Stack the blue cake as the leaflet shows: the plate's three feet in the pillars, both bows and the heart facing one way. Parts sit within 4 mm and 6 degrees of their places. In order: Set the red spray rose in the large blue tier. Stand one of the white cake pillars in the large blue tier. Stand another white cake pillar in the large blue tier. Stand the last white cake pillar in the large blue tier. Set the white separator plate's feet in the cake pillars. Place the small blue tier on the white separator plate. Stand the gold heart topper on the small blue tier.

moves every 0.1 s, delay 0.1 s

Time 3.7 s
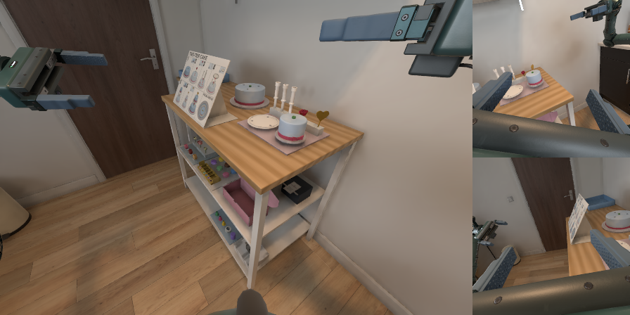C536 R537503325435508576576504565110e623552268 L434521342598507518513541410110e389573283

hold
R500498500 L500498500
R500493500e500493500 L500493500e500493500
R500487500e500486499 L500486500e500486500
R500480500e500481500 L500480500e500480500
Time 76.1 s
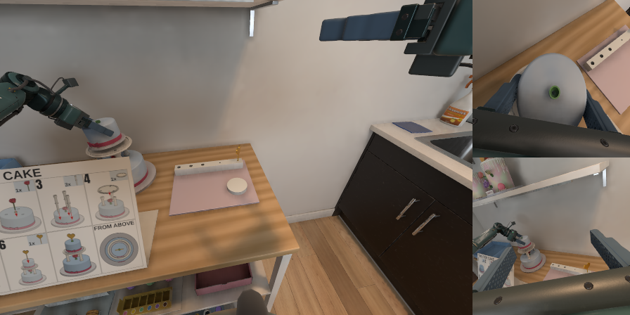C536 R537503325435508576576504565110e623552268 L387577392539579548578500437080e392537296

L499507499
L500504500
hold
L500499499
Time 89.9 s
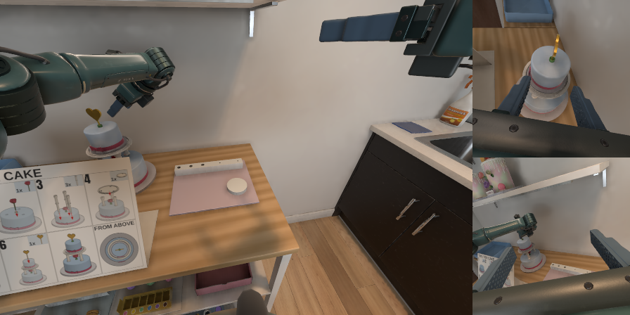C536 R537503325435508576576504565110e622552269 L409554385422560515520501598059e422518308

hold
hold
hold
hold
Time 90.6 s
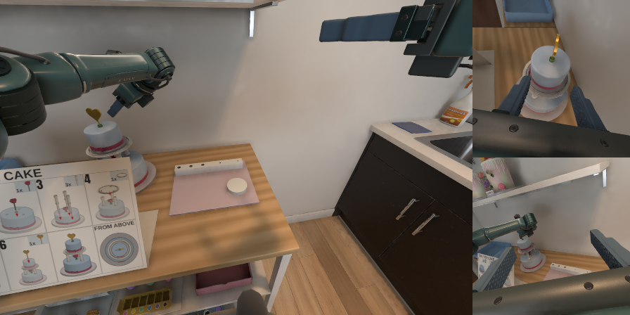C536 R537503325435508576576504565110e622552269 L409554386422561515520501598059e422518308

done
